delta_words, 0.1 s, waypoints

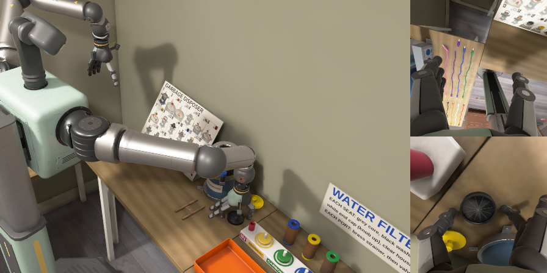R 211 1181 1051, -1 100 1, -100 -1 1, 84, tips 0 -52 145, 23 103 129, 0 50 147, -23 99 132. L -378 853 1517, 0 100 -1, 76 0 -65, 126, tips 0 76 145, 23 -74 147, 0 -74 147, -23 -74 147. Base. Camera 1201, 4 60 80, 100 -7 0

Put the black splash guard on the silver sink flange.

R right 0 cw 1 close 1t500500500i500500501m500499500r500504497 L right 0 tipaway 0 B500500500
